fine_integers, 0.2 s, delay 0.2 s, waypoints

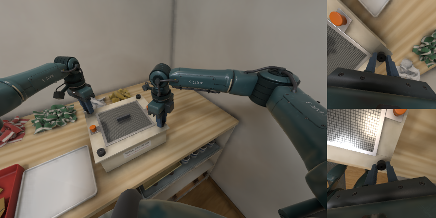R 484 -96 140, 0 0 -100, 73 -69 0, 25. L 638 221 140, 0 1 -100, 65 76 1, 26. Base. Camera 111 -19 533, 74 -17 -65, -22 -98 0
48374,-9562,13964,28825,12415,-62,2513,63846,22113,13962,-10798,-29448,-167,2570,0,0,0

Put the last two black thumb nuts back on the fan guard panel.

48140,-9641,13923,28920,12300,148,5,63846,22119,13975,-10810,-29467,-153,8,14,32,-1
